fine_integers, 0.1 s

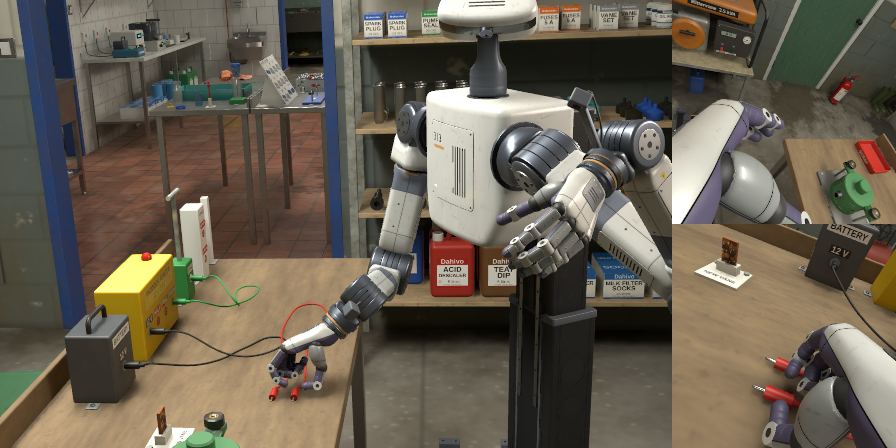R 487 23 13, 32 26 -91, 87 -46 17, 13, tips 17 27 106, 17 67 108, 7 43 74, -10 40 66, -21 39 60. L 326 493 426, 73 -44 -52, -46 -88 11, 96, tips 15 12 123, 21 -106 124, 4 -106 125, -13 -107 122, -28 -104 102. Base. Camera 949 1422 782, -36 -89 -29, -92 38 -4
48723,2310,1261,-25612,-16056,-6394,1319,1737,2699,10623,1725,6693,10762,653,4343,7383,-954,4011,6577,-2097,3941,5968,32637,49288,42564,24364,-5160,13149,9600,1502,1196,12310,2112,-10563,12425,399,-10617,12531,-1257,-10692,12153,-2816,-10436,10223,0,0,0

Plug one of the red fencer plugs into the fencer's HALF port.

48724,2308,160,-25619,-16068,-6394,1362,1754,2632,10619,1769,6724,10771,578,4343,7321,-958,4008,6557,-2078,3942,5982,32618,49185,42626,24364,-5165,13161,9600,1501,1195,12309,2112,-10563,12425,399,-10617,12531,-1257,-10692,12153,-2816,-10436,10223,-2,-2,3
